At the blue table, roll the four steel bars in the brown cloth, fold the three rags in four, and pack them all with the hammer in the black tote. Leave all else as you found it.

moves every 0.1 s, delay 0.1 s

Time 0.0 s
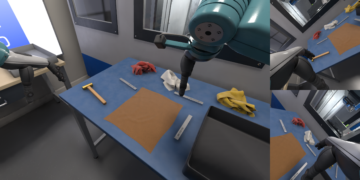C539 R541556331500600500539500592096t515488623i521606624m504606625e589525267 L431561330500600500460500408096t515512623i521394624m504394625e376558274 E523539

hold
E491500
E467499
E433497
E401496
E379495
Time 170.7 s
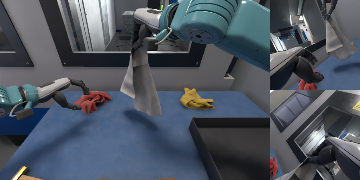C535 R503525349471579554463438569000t515539626i521548625m506550625e593530292 L455572337547583531469548418044t515483624i522424625m504424625e372546253 E500536

R501497503500505500500 L512497496512500514500
R502497503500504500500 L513498497512500515500
R502497503500504500500 L513499497512500514500
R502497504500504500500 L514499497511501514500
R501497503500504500500 L514499497511501514500
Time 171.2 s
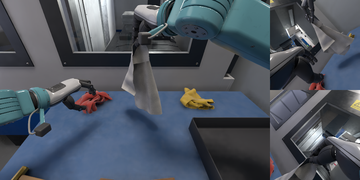C535 R504524351475579556468438572000t515539626i521548625m506550625e590528292 L461571336525583549455555429044t515483624i522424625m504424625e374547259 E500536

R501497503500504500500 L514499498512500514500
R501497503501504500500 L513500498512500514500
R502497503501504500500 L513500497512500514500
R502497503500504500500 L514500497511500514500
R502497504500504500500 L514500498511500514500
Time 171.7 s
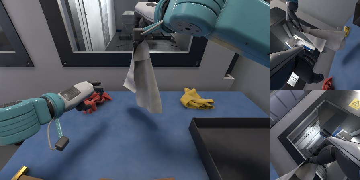C535 R505522352479578559474438574000t515539626i521548625m506550625e588526293 L467570335505575567441556442044t515483624i522424625m504424625e381550269 E500536

R502497504500504500500 L513500498512500514500e515502519
R501498503500504500500 L513500497512501514500
R501497503500504500500 L514499497512501514500
R501497503500504500500 L514500498511500514500
R501497503500504500500 L515501498511500514500
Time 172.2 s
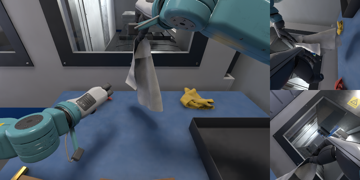C535 R506520354483579560479438576000t515539626i521548625m506550625e586525293 L474569334488557581427550454044t515483624i522424625m504424625e389552278 E500536

R501498503500504500500 L516502499512500514500
R501498503500504500500 L518502499512500514500
R501498503500504500500 L519502499511500514500
R501498502500504500500e497494499 L520501499511500514500e526501517
R501498502500503500500 L520501499512500514500e527500516
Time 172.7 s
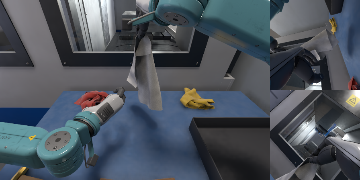C535 R506519356488579561485438577000t515539626i521548625m506550625e583523294 L482569334476534591415538463044t515483624i522424625m504424625e402554287 E500536

R501498502500503500500 L521501498512500514500
R501499503500504500500 L521503499512500514500
R500498503500504500500 L520502500512500514500
R500498502500504500500 L520502499511500514500
R501499502500504500500 L520502499511501514500
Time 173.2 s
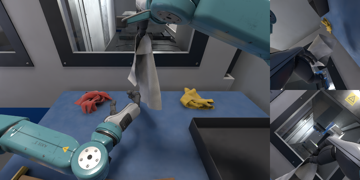C535 R507518357492579561490438578000t515539626i521548625m506550625e581521294 L493569334471506595407523470044t515483624i522424625m504424625e416556294 E500536

R501499503500504500500 L520502500511501514500e524496508
R501498503500504500500 L519502500511500514500e524495508
R501498502500503500500 L517501500510500512500
R500499501500503500500 L514502500508500510500
R500499501 L510501500506500508500
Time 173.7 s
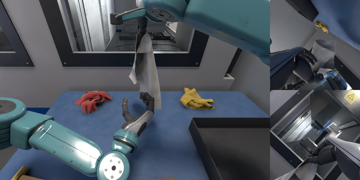C535 R507518358496579561495438579000t515539626i521548625m506550625e578520294 L503569333473481594404505473044t515483624i522424625m504424625e427555297 E500536

R500499501 L507501499504501505500
R500499501500501500500 L504500500502501503500
L502500500501500501500
L500500500
hold
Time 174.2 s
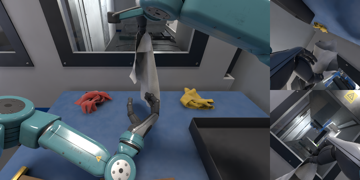C535 R507517359497579561496438579000t515539626i521548625m506550625e577520294 L506569333475474593403500474044t515483624i522424625m504424625e429555298 E500536

hold
hold
hold
L500500501
hold
hold
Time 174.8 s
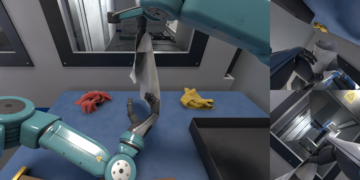C535 R507517359497579562496438579000t515539626i521548625m506550625e577520294 L506569334475474593403500474044t515483624i522424625m504424625e429555298 E500536

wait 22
L499499502500501500500t500495500i500504500m500505500
L498497505500502500500
L497494508500503500500t500495500i500504500m500505500
L496493510499503500500t500496500i500504500m500505500
L496493511499503500500t500497500
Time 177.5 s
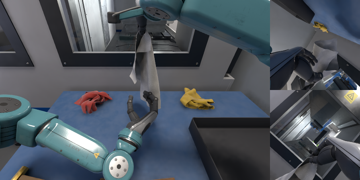C535 R507517359497579562496438579000t515539626i521548625m506550625e577520294 L505567336478474594403500477034t515478624i521428625m504429625e425552297 E500536

L496492511500504500500t500497500i500504500e489487499
L497492511500504500500i500501500
L497493512500503500500t500491498i499505499m500503499
L497495512t499500500i500499500m500501500
L497495513500501500500t500495499i500503499m500502499
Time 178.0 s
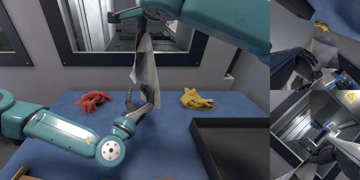C535 R507517359497579562496438579000t515539626i521548625m506549624e577520294 L503563342483474595402500483023t515471623i521433625m504434625e421547297 E500536

L498496513t500503501i500499501m500499500
L498496513t500499500m500501500
L498497513t500495499i500502500m500501500
L497497513t500502500i500500501m500499500
L498497510t500503501i500499500e499494500
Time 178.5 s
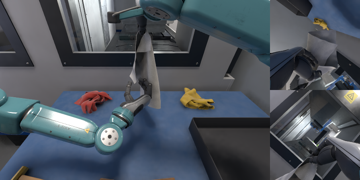C535 R507517359497579562496438579000t515539626i521548625m506549624e577520294 L502561349484474595401500483020t515469623i521434625m504435625e419546296 E500536

L498498507i500499500
L500499504
hold
L500500500
hold
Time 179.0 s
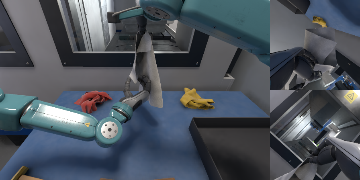C535 R507517359497579562496438579000t515539626i521548625m506549624e577520294 L502560352484474595401500483026t515474624i521433625m504433625e419544296 E500536

hold
hold
hold
hold
hold
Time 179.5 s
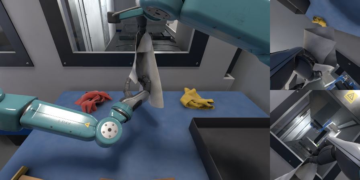C535 R507517359497579562496438579000t515539626i521548625m506549624e577520294 L502561352484474595401500483026t515474624i521433625m504433625e419544296 E500536

hold
hold
hold
hold
hold
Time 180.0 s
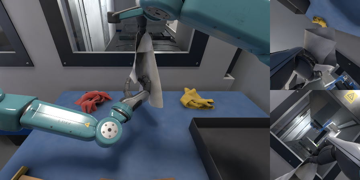C535 R507517359497579562496438579000t515539626i521548625m506549624e577520294 L502561352484474595401500483026t515474624i521433625m504433625e419545296 E500536

hold
hold
hold
hold
hold
hold
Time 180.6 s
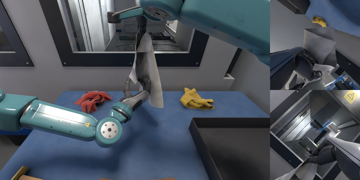C535 R507517359497579562496438579000t515539626i521548625m506549624e577520294 L502561352484474595401500483026t515474624i521433625m504433625e419545296 E500536

hold
hold
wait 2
Lt500494500i500504500m500503500
Lm500504500
Lt500494500i500504500
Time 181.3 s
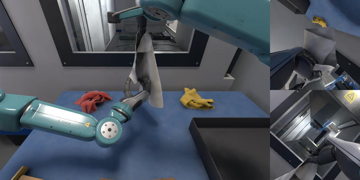C535 R507517359497579562496438579000t515539626i521548625m506549624e577520294 L502561352484474595401500483019t515470625i521436625m504435625e419545296 E500536

Lt500495500i500505500m500504500
Lt500495500m500504500
Lt500495500i500505500m500504500
Lt500495500i500505500m500504500
Lt500495500i500505500m500504500
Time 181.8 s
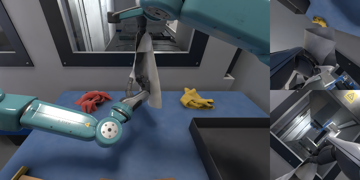C535 R507517359497579562496438579000t515539626i521548625m506549624e577520294 L502561352484474595401500483006t515462625i521442625m504441625e419545296 E500536

Lt500495500i500505500m500504501
Lt500494500i500505500m500504500
Lt500494500i500506500m500505500
Li500507499m500505500
Li500508498m500505500
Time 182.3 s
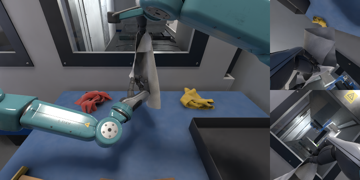C535 R507517359497579562496438579000t515539626i521548625m506549624e577520294 L502561352484474595401500483000t515459626i522446627m504447626e419545296 E500536

Lt500497499i499504499m500506500
Lt501489497i499507498m500502499
Lt502477492i498514494m500505496
Lt504466486i497521490m501508494
Lt504463483i496523489m501510494
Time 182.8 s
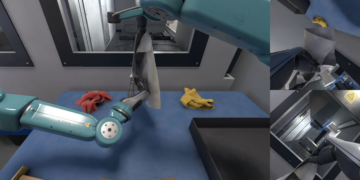C535 R507517359497579562496438579000t515539626i521548625m506549624e577520294 L502561352484474595401500483000t515458626i522449626m504449625e419545296 E500536

hold
hold
hold
hold
hold
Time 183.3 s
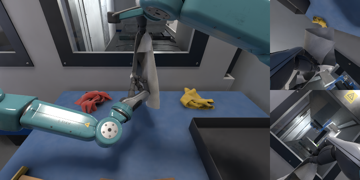C535 R507517359497579562496438579000t515539626i521548625m506549624e577520294 L502561352484474595401500483000t515457625i523449626m505449625e419544296 E500536

hold
hold
hold
hold
hold
hold
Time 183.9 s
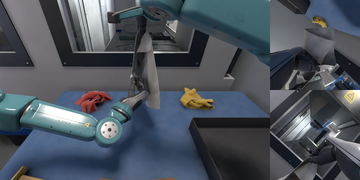C535 R507517359497579562496438579000t515539626i521548625m506549624e577520294 L502561352484474595401500483000t515457625i523449626m505449625e419544296 E500536

hold
R502501499500499500500 L498497499499500498500
R503502498500498500500 L496494499497500496500
R505504498499496500500 L495491499495499495500
R506505497498495500500 L493488499494499493500
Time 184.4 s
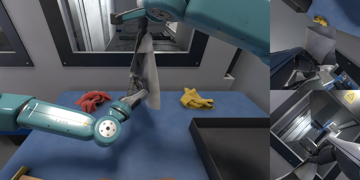C535 R508518358495579561494439579000t515539626i521548625m506549624e580521294 L500559351482479596402504483000t515457625i523449626m505449625e417544296 E500536

R508507497497494500500 L490485498493499490500
R509509497497493500500 L488482498492499488500
R509509497497493499500 L489480498491499488500e488489495
R510509496497493499500 L489480498491499488500e489488495
R509510496497493500500 L489480498491499487500e490489495
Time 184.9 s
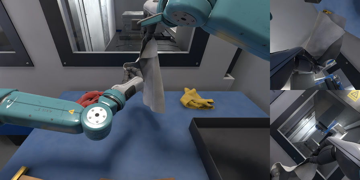C535 R513523356489582556483443580000t515539625i521548625m506550624e589525292 L494550351478498598404520479000t515456625i523449626m505449625e411539293 E500536

R508511497498493500500 L491481499490499487500e490491495
R507511497498493500500 L492480499490499488500
R507511497498494499500 L493479499491499488500
R507512497498494499500 L493479499491499488500
R507513498498494499500 L493480499491499488500
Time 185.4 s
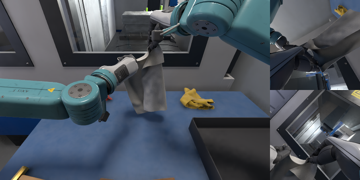C535 R516529354483584551473446580000t514539625i521548625m506550625e596530290 L490540350478520596411537472000t515456625i523450626m505449625e406535291 E500536

R507512498498494500500 L493479499490499488500
R507512498498494500500 L494479500490499488500
R507512498499494499500e513505493 L494479500491498487500e496488496
R507512498499494499500 L493480500491498488500i496522489
R506511498498495500500 L493482500492499489500
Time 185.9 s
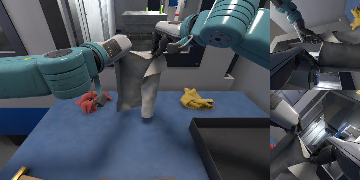C535 R520535353478585547464448577000t514539625i521548625m506550625e603534286 L487530349483541590422550462000t515456625i522450626m505450625e403529288 E500536

R504509498498496500500 L495485500493499491500
R503507499499497499500 L496489500495499493500
R503505500499498499500 L497492500497499495500
R503504500 L497495500
hold
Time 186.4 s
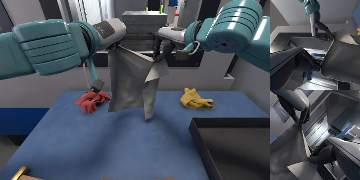C535 R521538352476586544460450576000t514539625i521548625m506550625e605536285 L486526349488551585428555457000t514456625i521449626m504449625e403527288 E500536

hold
hold
hold
hold
hold
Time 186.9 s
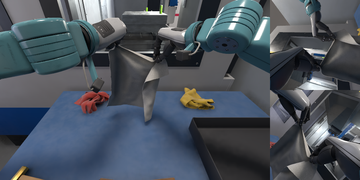C535 R521538352476586544460450576000t514539625i521548625m506550625e605536285 L486526349488551585428555457000t514456625i521449626m504449625e403527288 E500536

R500500500500500500500
hold
hold
hold
hold
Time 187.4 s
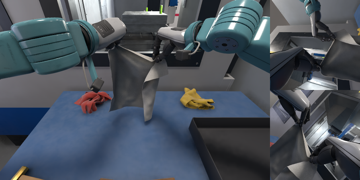C535 R520538352475586544460449576000t514539625i521548625m506550625e605536285 L486525349488551585428555457000t514456625i521449626m504449625e402527288 E500536

Rt504527488i498486493m499495497
Rt502508495i500502499m499506499
Rt501489499i500517501m498512500 L498499501
Rt500484499i499519500m499516500
Rt501482500i498518499m499515501
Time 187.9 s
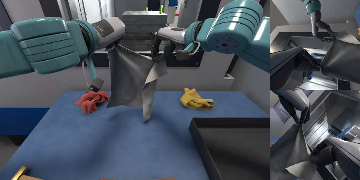C535 R521538352476586544460450576014t515532624i522562626m504561624e605536285 L485525349487550586428555457000t514456625i521449626m505450625e402527287 E500536

Rt500491500i499509499m500509501
Rt500498500i500502500
hold
hold
hold
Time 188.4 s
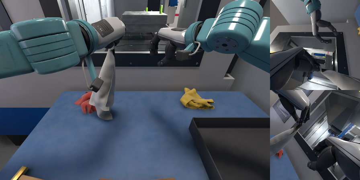C535 R521538352476586544460450576030t515524624i521569625m504570625e605536285 L485525349487550586428555457000t514456625i521449626m505450625e402527287 E500536

hold
hold
hold
R503501500499500501500 L500499500498500498500
R506503500498500502500 L500498500497500496500
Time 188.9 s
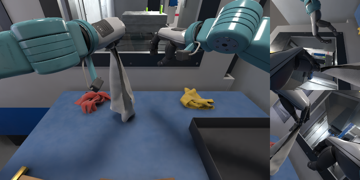C535 R521538352475587544460450577030t515524624i521569625m504570625e606536285 L485525349488551585429555456000t514456625i521449626m505450625e402527287 E500536

R508504499497499504500 L500497500495500494500
R508504498495498505500 L499496499494499492500
R509504497494498507500 L499495499492499490500
R511505497493498508500 L499494499491499488500
R512506496492497509500 L499494499490499487500
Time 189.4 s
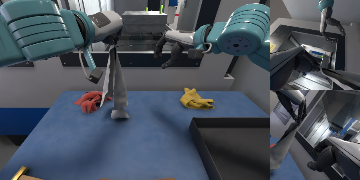C535 R525541350465587535463453580030t515524624i521569625m504570625e611539281 L485523348496563578438560449000t514456625i521449626m505450625e402527287 E500536

R512506496492497509500 L499494499490499487500
R512506496492498509500 L499495500490499487500
R511506496492498509500 L499495500490499488500
R511506496492497509500 L499495500490499488500
R512506497492497509500 L499494499491499487500e499499499
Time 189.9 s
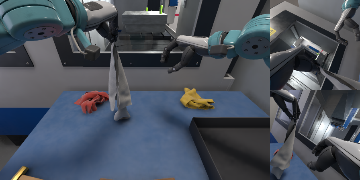C535 R531544348449584520466459585030t515524624i521569625m504570625e616543276 L485521347510575565453561436000t514456625i521449626m505450625e402527287 E500536

R512506497492498509500 L499495499491499487500e498498498
R510508496492498509500 L499495499490499487500
R509509496492498510500 L499496500490498487500
R508511497491499510500 L499497500490498487500
R506512497491499511500 L499497500490499488500
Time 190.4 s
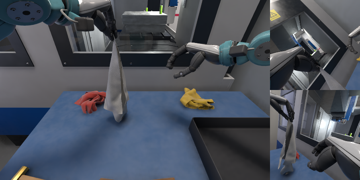C535 R536548345435576506470467589030t515524624i521569625m504570625e620548271 L486519347528582551470558424000t514456625i521449626m505450625e401528287 E500536

R505513496492499512500 L498497500490499488500
R504514496492500512500 L498498500491499487500
R504515497491500512500 L499498500491499487500
R503515497491500512500 L499498500490499487500
R503516496491500513500 L499499500490498487500
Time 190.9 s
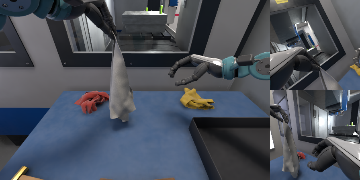C535 R537555343420559495476475594030t515524624i521569625m504570625e622555267 L486518346546581537483548414000t514456625i521449626m505450625e401531287 E500536

R503516496491501513500 L499499500490498487500
R503516496491501512500 L499499500490499488500
R503515496491500512500e502512492 L499499500490499488500
R502515496492500512500e501512492 L499499500491499487500
R502514497493500511500 L499499500492499489500
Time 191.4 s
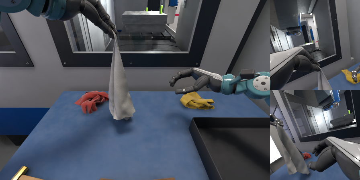C535 R538562340408538488482485597030t515524624i521569625m504570625e624562262 L486517345563574524495534406000t514456625i521449626m505450625e400534287 E500536

R501512497494500509500 L499499500493499491500
R501509498495500507500 L500500500494499493500
R501506499496500505500 L500500500496500495500
L500500500498500498500
hold
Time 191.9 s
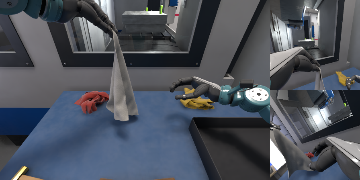C535 R539566339405526486483491598030t515524624i521569625m504570625e623567260 L486517345571568518499526403000t514456625i521449626m505450625e399536287 E500536

hold
hold
hold
hold
hold
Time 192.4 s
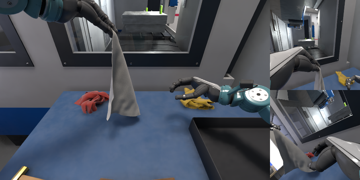C535 R539566339405526486483491598030t515524624i521569625m504570625e623567260 L486517345571568518499526403000t514456625i521449626m505450625e399536287 E500536

hold
hold
hold
hold
hold
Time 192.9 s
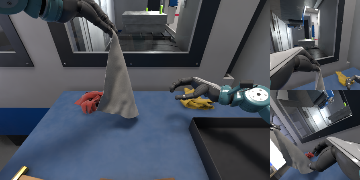C535 R539566339405527486483491598030t515524624i521569625m504570625e623567260 L486517345571568518499526403000t514456625i521449626m505450625e399536287 E500536

hold
hold
hold
hold
hold
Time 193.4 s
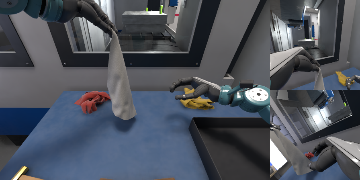C535 R539566339405527486483491598030t515524624i521569625m504570625e623567260 L486517345571568518499526403000t514456625i521449626m505450625e399536287 E500536

hold
hold
hold
hold
hold
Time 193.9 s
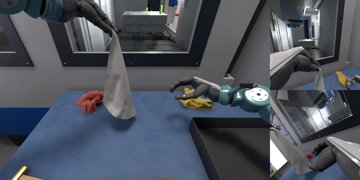C535 R539566339405527486483491598030t515524624i521569625m504570625e623567260 L486517345571568518499526403000t514456625i521449626m505450625e399536287 E500536

hold
hold
hold
hold
hold
